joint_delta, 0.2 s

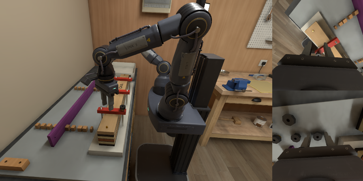R joints 15 51 -14 72 -10 51 73, 547 -406 34, 0 0 -100, -100 0 0, 46. L joints -5 6 -10 106 -21 67 49, 388 297 250, 0 0 -100, 72 -69 0, 42. Torso joints 586. Base. Camera 255 778 590, 2 -88 -47, -100 -4 4

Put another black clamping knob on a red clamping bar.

R500500500500500501500460 B500500500
